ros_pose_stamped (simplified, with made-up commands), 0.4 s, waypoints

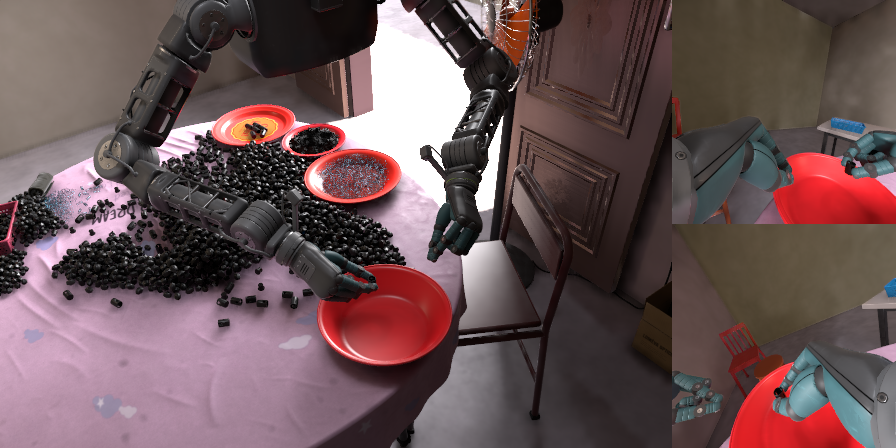R 549 -218 113, 26 80 -54, 95 -31 0, 3, tips 15 35 124, 16 60 125, 7 45 65, -10 42 58. L 574 -87 122, 11 -72 -68, -94 14 -30, 0, tips 14 -38 125, 17 -50 125, 7 -43 73, -10 -40 65. Base. Camera 1154 -585 807, -70 36 -62, 52 85 -9
right_pose: {position: {x: 0.5494, y: -0.2177, z: 0.1128}, orientation: {x: -0.711, y: -0.516, z: -0.386, w: 0.281}}
right_gripper: {position: 0.0030}
right_thumb: {thumb_x: 0.0154, thumb_y: 0.0345, thumb_z: 0.1244}
right_index: {index_x: 0.0155, index_y: 0.0603, index_z: 0.1254}
right_middle: {middle_x: 0.0068, middle_y: 0.0448, middle_z: 0.0647}
right_ring: {ring_x: -0.0099, ring_y: 0.0422, ring_z: 0.0575}
left_pose: {position: {x: 0.5736, y: -0.0866, z: 0.1216}, orientation: {x: 0.555, y: -0.731, z: 0.349, w: 0.190}}
left_gripper: {position: 0.0000}
left_thumb: {thumb_x: 0.0145, thumb_y: -0.0385, thumb_z: 0.1247}
left_index: {index_x: 0.0173, index_y: -0.0499, index_z: 0.1251}
left_middle: {middle_x: 0.0066, middle_y: -0.0433, middle_z: 0.0733}
left_ring: {ring_x: -0.0100, ring_y: -0.0404, ring_z: 0.0652}
base: {forward: 0.0000, left: 0.0000, turn_left: 0.000}

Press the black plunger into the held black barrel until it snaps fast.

right_pose: {position: {x: 0.5496, y: -0.2177, z: 0.1132}, orientation: {x: -0.711, y: -0.516, z: -0.386, w: 0.281}}
right_gripper: {position: 0.0000}
right_thumb: {thumb_x: 0.0154, thumb_y: 0.0404, thumb_z: 0.1224}
right_index: {index_x: 0.0164, index_y: 0.0539, index_z: 0.1235}
right_middle: {middle_x: 0.0067, middle_y: 0.0448, middle_z: 0.0649}
right_ring: {ring_x: -0.0099, ring_y: 0.0425, ring_z: 0.0568}
left_pose: {position: {x: 0.5165, y: -0.0577, z: 0.0633}, orientation: {x: 0.533, y: -0.800, z: 0.156, w: 0.226}}
left_thumb: {thumb_x: 0.0147, thumb_y: -0.0420, thumb_z: 0.1237}
left_index: {index_x: 0.0173, index_y: -0.0508, index_z: 0.1251}
left_middle: {middle_x: 0.0067, middle_y: -0.0433, middle_z: 0.0726}
left_ring: {ring_x: -0.0100, ring_y: -0.0404, ring_z: 0.0653}
